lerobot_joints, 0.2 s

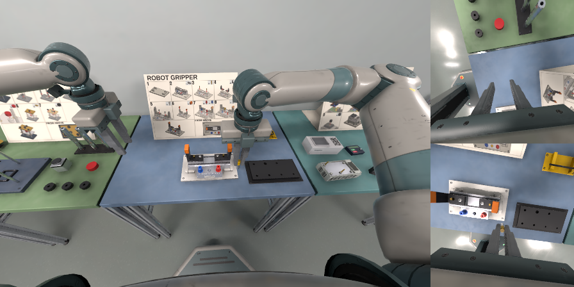R joints 95 32 -84 133 98 -94 102, 420 -103 119, 0 -1 -100, -1 -100 1, 12. L joints 113 58 -102 124 104 -89 -26, 482 291 157, 0 0 -100, 100 -3 0, 43. Torso joints 655. Base. Camera 134 -4 529, 67 -4 -74, -6 -100 0
{"right_j1.pos": 94.7, "right_j2.pos": 31.7, "right_j3.pos": -84.1, "right_j4.pos": 132.7, "right_j5.pos": 98.4, "right_j6.pos": -93.9, "right_j7.pos": 101.9, "right_grip.pos": 9, "left_j1.pos": 113.2, "left_j2.pos": 57.5, "left_j3.pos": -102.4, "left_j4.pos": 124.5, "left_j5.pos": 104.0, "left_j6.pos": -89.0, "left_j7.pos": -26.1, "left_grip.pos": 34, "t1.pos": 654.6, "forward.pos": 0.0, "left.pos": 0.0, "turn_left.pos": 0.0}

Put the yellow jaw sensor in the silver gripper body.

{"right_j1.pos": 95.7, "right_j2.pos": 21.5, "right_j3.pos": -84.1, "right_j4.pos": 125.6, "right_j5.pos": 98.7, "right_j6.pos": -93.4, "right_j7.pos": 105.1, "right_grip.pos": 0, "left_j1.pos": 113.2, "left_j2.pos": 57.5, "left_j3.pos": -102.3, "left_j4.pos": 124.5, "left_j5.pos": 104.0, "left_j6.pos": -89.0, "left_j7.pos": -26.1, "left_grip.pos": 34, "t1.pos": 654.6, "forward.pos": -0.1, "left.pos": 0.0, "turn_left.pos": 0.0}
